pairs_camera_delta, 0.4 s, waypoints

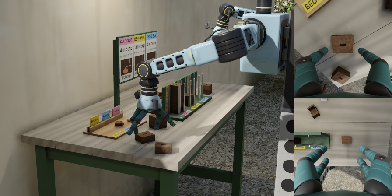R 357 -250 2133, -24 91 34, 42 -22 88, 74, tips 19 -45 131, 19 45 131, -19 45 131, -19 -45 131. L 8 115 1438, 0 97 24, 85 -13 52, 70, tips 18 43 131, 19 -43 131, -19 -92 115, -19 92 115. Base. Camera 498, 0 -97 -24

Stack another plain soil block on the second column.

R: position x=+0 y=+0 z=+0 grip=+1 thumb thumb_x=+0 thumb_y=+0 thumb_z=+0 index index_x=+0 index_y=+0 index_z=+0 middle middle_x=+0 middle_y=+0 middle_z=+0 ring ring_x=+0 ring_y=+0 ring_z=+0 | L: position x=-5 y=+22 z=+12 rotation rx=+0.0 ry=-1.1 rz=-0.3 grip=-1 thumb thumb_x=+0 thumb_y=+0 thumb_z=+0 index index_x=+0 index_y=+0 index_z=+0 middle middle_x=+0 middle_y=+1 middle_z=+0 ring ring_x=+0 ring_y=-1 ring_z=+0 | base forward=+0 left=+0 turn_left=+0.0
